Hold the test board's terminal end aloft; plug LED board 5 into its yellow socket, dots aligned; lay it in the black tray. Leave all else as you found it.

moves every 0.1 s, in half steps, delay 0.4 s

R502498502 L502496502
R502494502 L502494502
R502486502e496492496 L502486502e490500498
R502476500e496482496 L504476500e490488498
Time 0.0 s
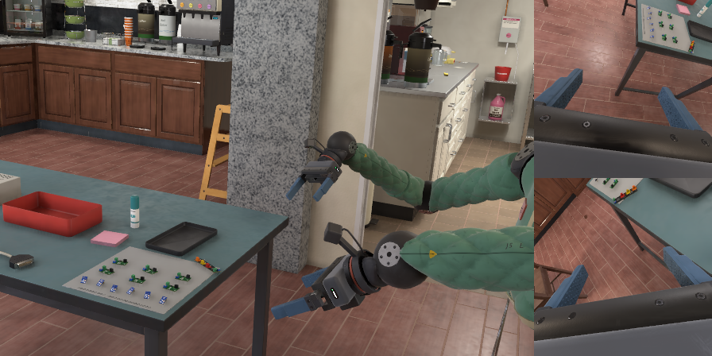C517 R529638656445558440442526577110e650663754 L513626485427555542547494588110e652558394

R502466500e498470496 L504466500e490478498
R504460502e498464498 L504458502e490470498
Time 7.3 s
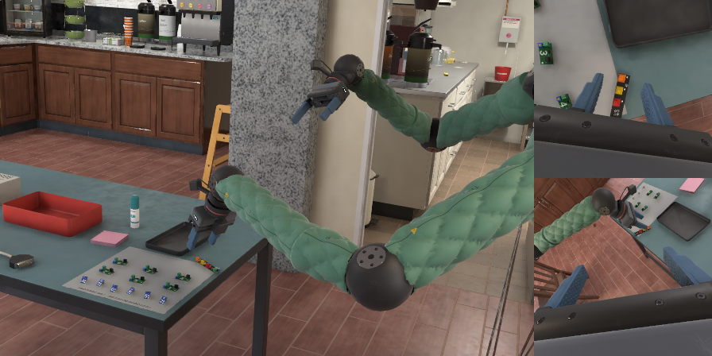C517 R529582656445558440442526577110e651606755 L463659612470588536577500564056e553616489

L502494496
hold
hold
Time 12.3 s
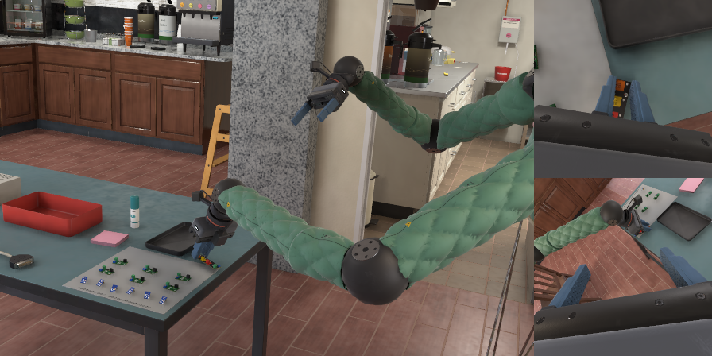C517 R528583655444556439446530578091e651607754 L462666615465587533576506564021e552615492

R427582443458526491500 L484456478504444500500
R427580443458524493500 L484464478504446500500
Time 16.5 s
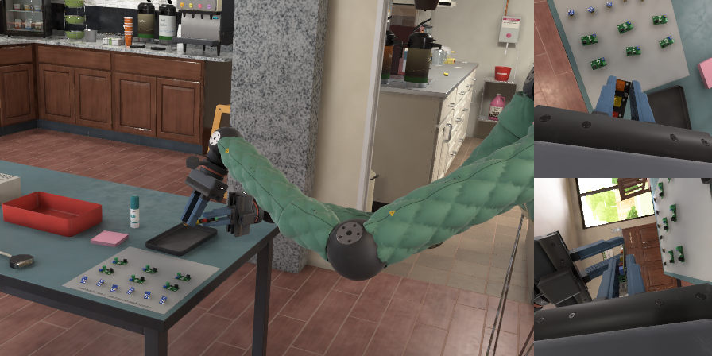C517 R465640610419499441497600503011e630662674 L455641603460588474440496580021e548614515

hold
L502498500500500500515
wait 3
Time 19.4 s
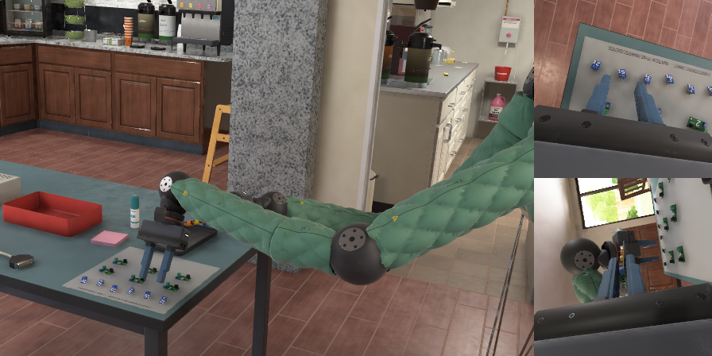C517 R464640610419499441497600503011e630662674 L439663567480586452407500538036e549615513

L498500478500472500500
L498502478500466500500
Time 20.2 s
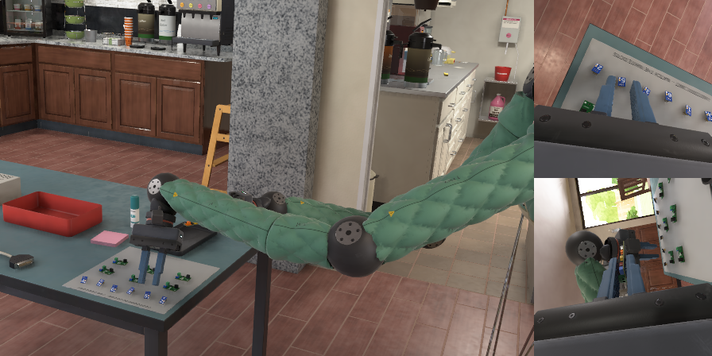C517 R464640610419499441497600503011e630662674 L438664563492586449401500516023e547613519

hold
hold
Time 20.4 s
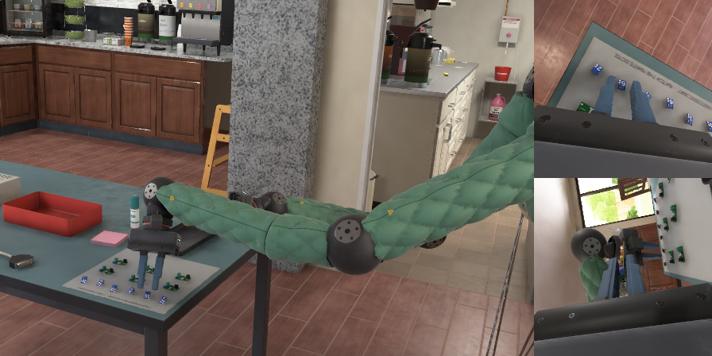C517 R464640610419499441497600503011e630662674 L437666562494586449401500512023e547614520

hold
hold
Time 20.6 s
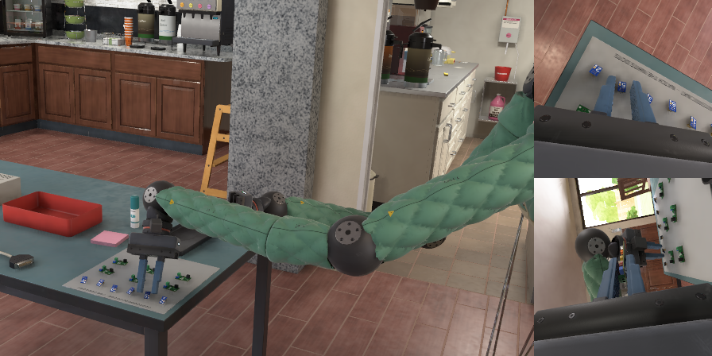C517 R465640610419499441497600503011e630662674 L437668561494586449401500512023e548614520

L504496498
hold
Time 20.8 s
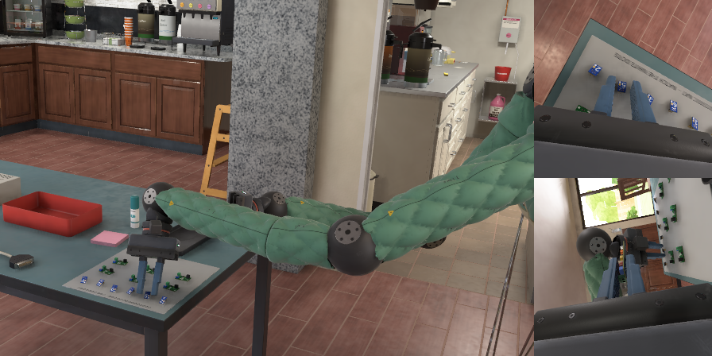C517 R465640610419499441497600503011e630662674 L437669562494586449401500512023e548614521

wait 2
L502496500500500500477
hold
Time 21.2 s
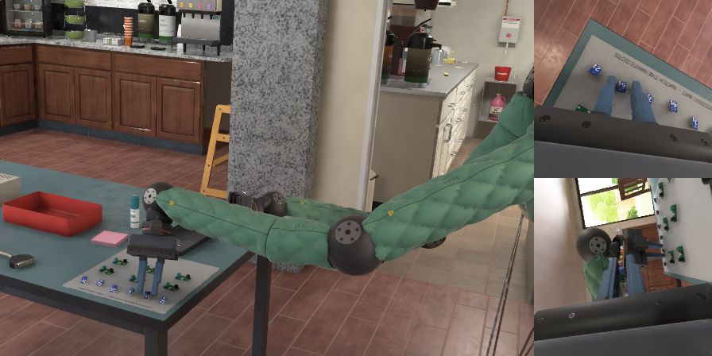C517 R465640610419499441497600503011e630662674 L437669561494586449401500512023e548614520

hold
L504496500
hold
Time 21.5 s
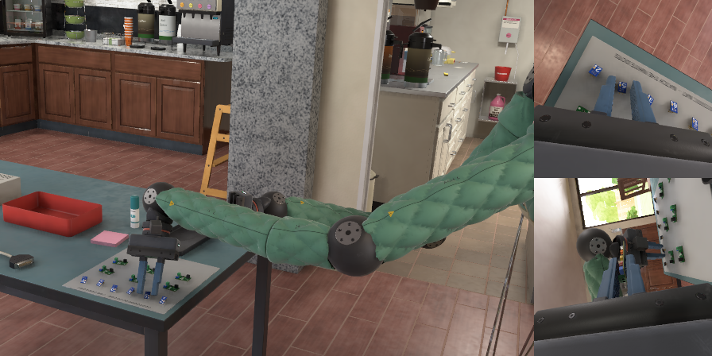C517 R465640610419499441497600503011e630662674 L437669561494586449401500512023e548614520

hold
hold
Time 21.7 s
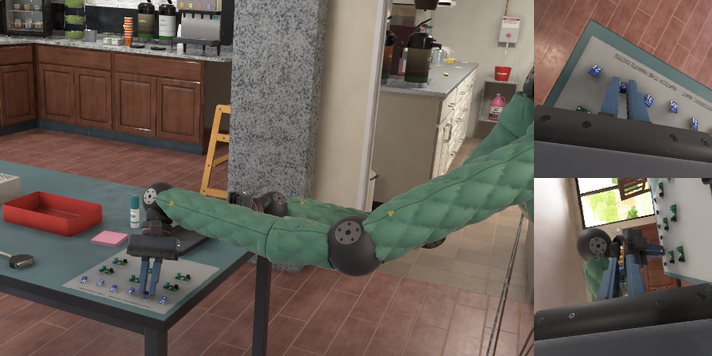C517 R465640610419499441497600503011e630662674 L437669561494586449401500512011e548614520

R502496502500494500500 L506470506
R502496506498490498500 L510442514500504502500
R500496518498482494500 L517420532496518506500
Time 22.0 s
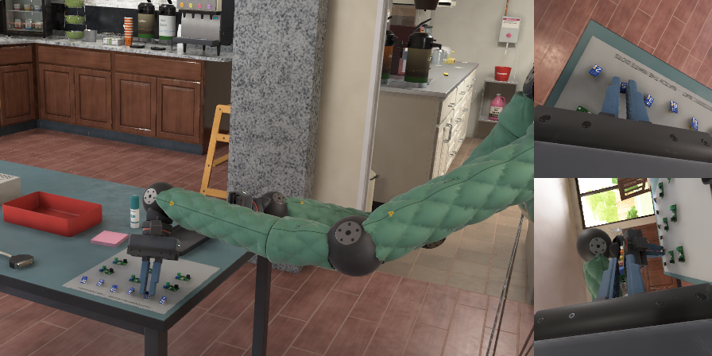C517 R465640610419499441497600503011e630662674 L437669561494586449401500512011e548614520

R499498530498476492500 L525414552494536508500
R497496542498472492500 L531416571492548512500
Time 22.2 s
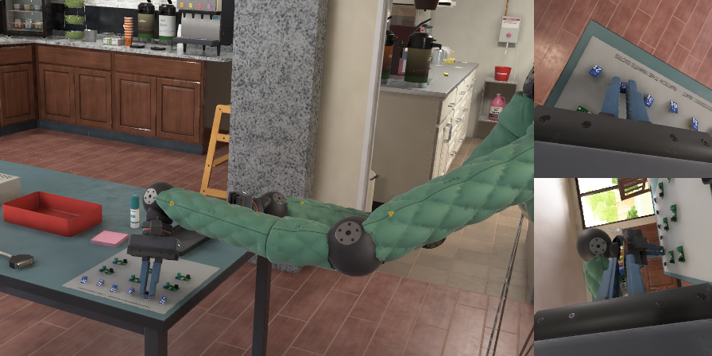C517 R465640610419499441497600503011e630662674 L438668561494586449401500512011e548614520

R495496546498472492500 L536426583492552512500
R493496552498472492500 L540436593492556514500
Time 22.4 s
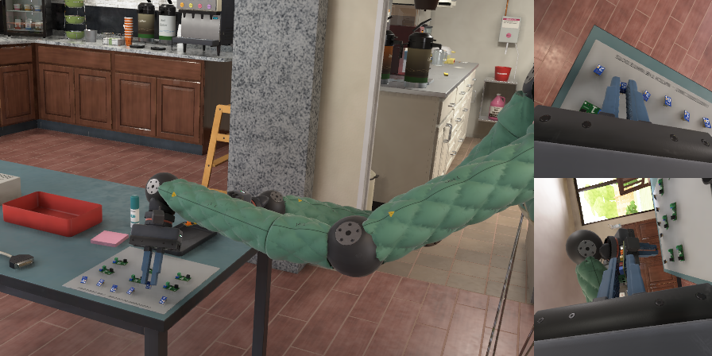C517 R464640611422500437498600502011e629661676 L439661563491586449401499515011e548614518

R493496554498472492500 L540442593492556514500
R493496552498474492500 L540450593492556514500
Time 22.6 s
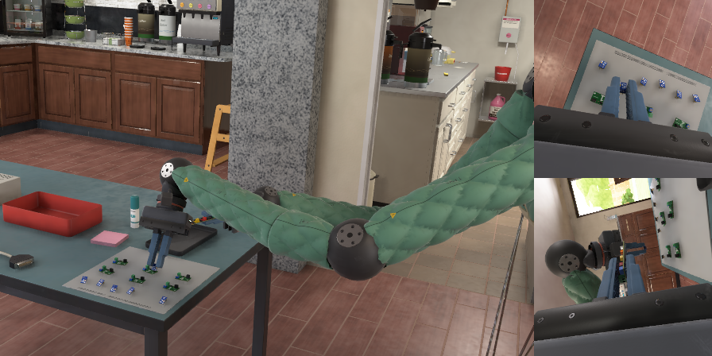C517 R464641614428501430501600501011e627659679 L441652569480584449405496530011e548614515

R493494552498474492500 L540454595492556514500
R493496552498474492500 L540460597492556514500
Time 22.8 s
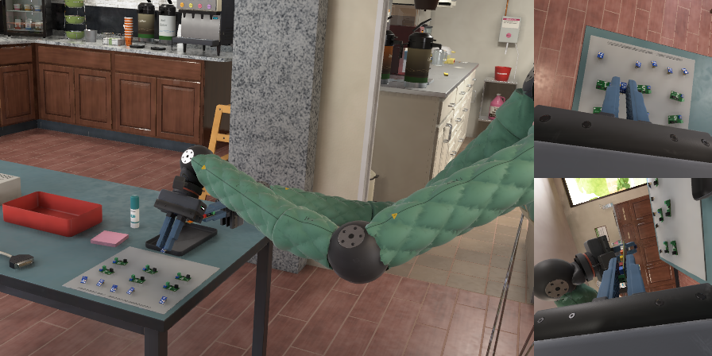C517 R463640620436503423504600500011e623656682 L445645579466581452413492548011e548614512

R493496552498474492500 L542464599492556514500
R495496552498474492500 L540468601492558514500
